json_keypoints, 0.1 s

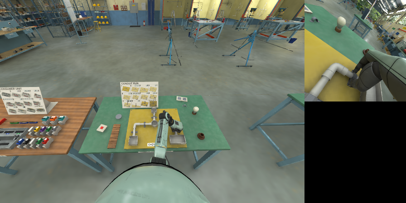R 599 -220 27, 0 -1 -100, -1 -100 1, 11, tips 19 35 149, 20 78 150, 8 54 75, -14 51 68. Base. Head 0 45. Camera 111 0 891, 71 0 -71, 0 -100 0
{"arm": {"points": [598.9, -218.5, 146.6, 599.1, -204.2, 26.4, 598.8, -235.4, 26.7], "thumb": [19.3, 35.5, 148.5], "index": [20.5, 77.8, 150.2], "middle": [8.1, 53.9, 75.5], "ring": [-13.6, 51.4, 67.5]}, "base": [0.0, 0.0, 0.000], "head": [-0.001, 0.784]}

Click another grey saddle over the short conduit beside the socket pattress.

{"arm": {"points": [599.2, -218.7, 147.5, 599.1, -203.7, 27.3, 598.8, -235.9, 27.6], "thumb": [19.3, 34.6, 148.5], "index": [20.5, 78.7, 150.2], "middle": [8.1, 54.0, 75.4], "ring": [-13.6, 51.5, 67.4]}, "base": [-0.2, 0.0, 0.000]}
